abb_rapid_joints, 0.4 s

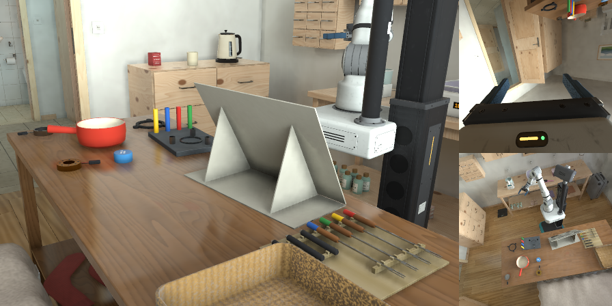R joints 69 23 123 69 99 35, 379 -248 361, 72 69 -7, -69 73 4, 110. Torso joints 513. Base. Camera -715 1289 449, 70 -64 -31, -67 -74 1
MoveAbsJ [68.5,22.5,122.5,69.5,99.1,35.0], vmax, fine, tool0;
g_MoveTo 110.0;
Set_torso [513.1];
Set_base [0.0,0.0,0.0];

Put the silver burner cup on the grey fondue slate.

MoveAbsJ [68.4,22.6,122.5,69.5,99.0,35.0], vmax, fine, tool0;
Set_base [11.1,-0.3,-0.2];
